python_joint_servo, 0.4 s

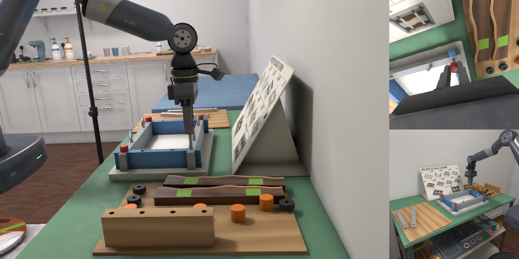R joints -7 50 64 0 65 6, 612 70 128, 0 0 -100, 2 -100 0, 19. Torso joints 509. Base. Camera 736 -790 379, -12 95 -28, 99 11 -7
arm.servo_j([-0.126, 0.880, 1.118, 0.000, 1.142, 0.109])
arm.gripper.move(0.019)
torso.move(0.509)
base.move(0.000, 0.000, 0.000)

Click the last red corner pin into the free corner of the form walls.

arm.servo_j([-0.126, 0.922, 1.134, -0.001, 1.083, 0.110])
arm.gripper.move(0.000)
